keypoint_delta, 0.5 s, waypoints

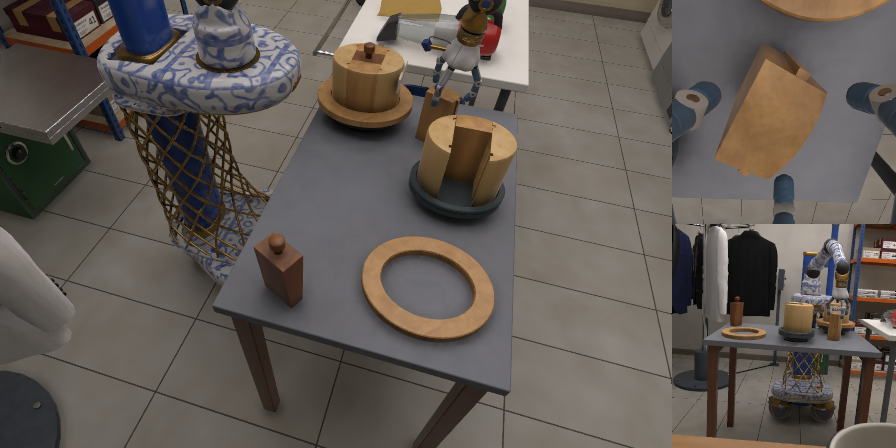R 309 632 980, -10 99 8, 64 0 77, 98, tips 0 -57 147, 49 29 147, -49 28 147. Base. Camera 1540, 2 77 64, 100 -3 0

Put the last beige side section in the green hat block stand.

R499522500499501496504501503t500500500i500500500m500500500 B500500500
